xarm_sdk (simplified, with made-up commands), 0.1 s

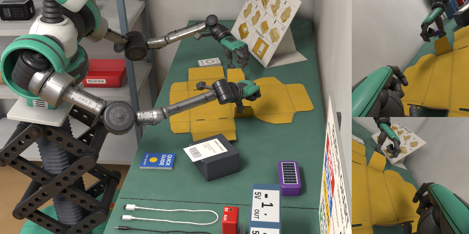R 685 32 70, 20 35 -91, 43 81 40, 28, tips 16 19 106, 16 79 108, 6 44 74, -10 40 66, -22 39 60. L 651 292 71, 26 -30 -92, -62 67 -40, 27, tips 17 -18 106, 16 -78 107, 6 -43 74, -10 -40 66, -22 -39 60. Base. Camera 708 -1508 982, -15 84 -53, 99 13 -8
right.set_servo_cartesian([684.8, 32.1, 70.2, 156.1, 0.9, 151.7])
right.set_gripper_position(244)
right.move_thumb(16.0, 18.5, 105.9)
right.move_index(16.1, 78.6, 107.8)
right.move_middle(6.1, 43.6, 74.4)
right.move_ring(-9.9, 40.2, 66.4)
right.move_little(-21.5, 39.0, 60.0)
left.set_servo_cartesian([651.1, 291.8, 70.9, -156.5, -0.8, -137.5])
left.set_gripper_position(242)
left.move_thumb(17.1, -18.4, 106.0)
left.move_index(16.0, -78.0, 107.5)
left.move_middle(6.1, -43.4, 74.3)
left.move_ring(-10.0, -39.9, 66.3)
left.move_little(-21.6, -39.3, 59.6)
base.move(0.0, 0.0, 0.0)

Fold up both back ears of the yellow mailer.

right.set_servo_cartesian([676.6, 50.4, 72.0, 153.5, 0.3, 150.2])
right.set_gripper_position(257)
right.move_thumb(19.2, 17.1, 106.1)
right.move_index(15.8, 78.7, 107.6)
right.move_middle(6.1, 43.6, 74.5)
right.move_little(-21.3, 39.0, 60.1)
left.set_servo_cartesian([654.8, 265.1, 71.8, -153.9, -1.4, -139.0])
left.set_gripper_position(252)
left.move_thumb(20.0, -17.3, 106.4)
left.move_index(16.2, -78.1, 107.5)
left.move_middle(6.1, -43.4, 74.4)
left.move_ring(-10.0, -40.0, 66.5)
left.move_little(-21.0, -39.5, 58.9)
base.move(0.1, 0.0, 0.0)
